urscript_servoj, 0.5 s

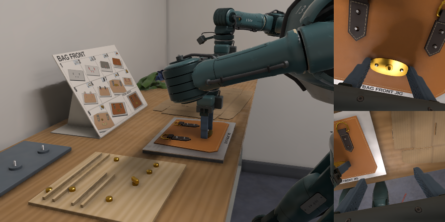R joints 92 71 -85 130 -85 95 -121, 338 -270 167, 0 0 -100, 0 -100 0, 92. L joints 73 1 -91 93 72 -90 92, 353 -85 33, 0 0 -100, -1 -100 0, 70. Torso joints 366. Base. Camera 188 841 371, 29 -91 -28, -95 -30 -1
servoj([1.6092, 1.2474, -1.4831, 2.2742, -1.4813, 1.6539, -2.1102]) # right
rq_move(43) # right
servoj([1.2666, 0.0191, -1.5878, 1.6280, 1.2638, -1.5711, 1.6043]) # left
rq_move(92) # left
set_torso([0.366])
set_base([0.000, 0.000, 0.0000])

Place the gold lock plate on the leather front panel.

servoj([1.2655, 0.0183, -1.5897, 1.6263, 1.2631, -1.5696, 1.5983]) # left
rq_move(57) # left
